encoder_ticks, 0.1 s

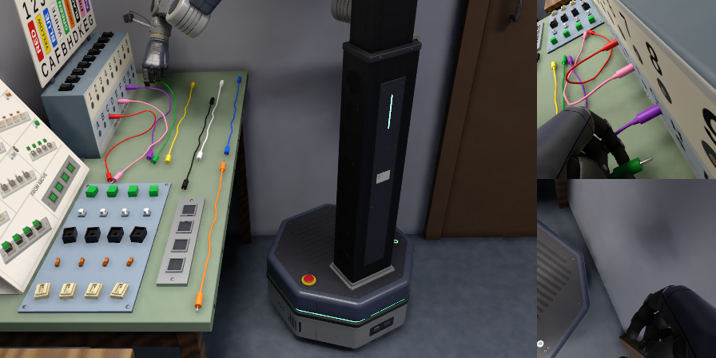R joints 73 -40 3 93 11 -52 -83, 72 -241 694, -50 0 -86, 86 0 -50, 9, tips 18 30 107, 18 65 108, 6 43 74, -10 40 66, -21 39 60. L joints 51 45 -73 53 20 -101 158, 434 464 827, 16 16 -97, 87 -49 7, 1, tips 17 -35 106, 18 -57 108, 6 -45 63, -10 -43 56, -22 -41 51. Torso joints 691. Base. Camera -1093 826 1531, 73 -37 -58, -47 -88 -4
2883,1595,2087,3105,2177,1456,1104,9,18,30,107,18,65,108,6,43,74,-10,40,66,-21,39,60,2628,2563,1215,2657,2278,904,3846,1,17,-35,106,18,-57,108,6,-45,63,-10,-43,56,-22,-41,51,691,0,0,2048

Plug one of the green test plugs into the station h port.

2883,1595,2087,3105,2177,1456,1104,9,17,29,106,18,65,108,6,43,74,-10,40,66,-21,39,59,2607,2582,1235,2608,2289,919,3840,0,18,-42,103,19,-50,105,6,-44,63,-10,-43,56,-21,-41,51,691,0,0,2048
